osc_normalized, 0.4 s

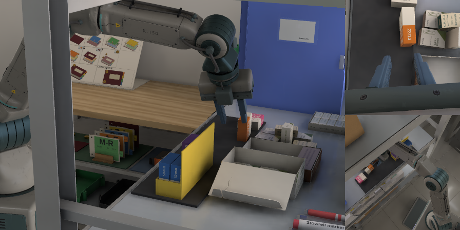R 644 -91 75, 19 41 -89, 98 -14 15, 36. Base. Camera 663 -1321 498, -12 94 -33, 99 13 2

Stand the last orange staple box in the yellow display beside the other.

[0.085, 0.017, 0.031, 0.243, 0.166, -0.012, 0.34, 0.000, 0.000, 0.000]
